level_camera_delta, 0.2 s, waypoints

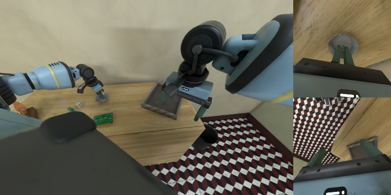R 113 267 217, 0 100 0, -84 0 55, 110. L -314 476 499, 10 99 10, -71 0 71, 12. Camera 1313, 0 70 72, 100 0 0

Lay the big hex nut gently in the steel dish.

R500500500 L499519500499500500488
